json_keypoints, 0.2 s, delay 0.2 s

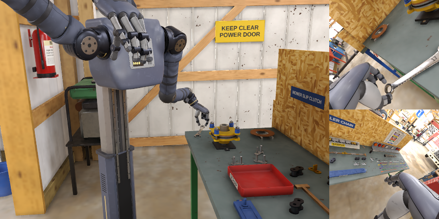R 503 -346 520, 0 0 -100, 100 0 0, 96, tips 15 -12 123, 21 106 124, 4 106 125, -13 107 122, -28 104 102. L -92 645 22, 0 0 -100, -87 -50 0, 16, tips 16 -26 124, 16 -68 126, 7 -45 63, -10 -43 56, -22 -42 51. Base. Camera 1010 -725 553, -71 67 -24, 69 72 -3
{"right": {"points": [502.9, -346.1, 639.9, 445.0, -346.1, 519.8, 561.0, -346.2, 519.9], "thumb": [14.9, -12.0, 123.1], "index": [21.1, 105.7, 124.2], "middle": [4.0, 106.3, 125.3], "ring": [-12.5, 106.7, 121.6], "little": [-28.2, 104.4, 102.2]}, "left": {"points": [-91.5, 645.0, 141.6, -107.0, 636.6, 21.6, -76.0, 654.3, 21.6], "thumb": [15.8, -25.7, 123.9], "index": [15.9, -67.8, 125.6], "middle": [6.6, -44.9, 62.7], "ring": [-10.0, -43.0, 56.1], "little": [-22.1, -41.9, 51.2]}, "base": [0.0, 0.0, 0.000]}

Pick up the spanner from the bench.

{"right": {"points": [503.0, -346.6, 639.7, 445.1, -346.5, 519.7, 561.1, -346.6, 519.8]}, "left": {"points": [-91.0, 644.6, 187.1, -109.9, 634.1, 67.1, -71.9, 655.8, 67.2], "thumb": [14.8, -19.5, 124.9], "index": [14.9, -73.8, 125.6], "middle": [6.6, -43.9, 72.7], "ring": [-9.9, -41.5, 62.9], "little": [-21.0, -39.4, 57.1]}, "base": [-0.3, 0.0, 0.000]}
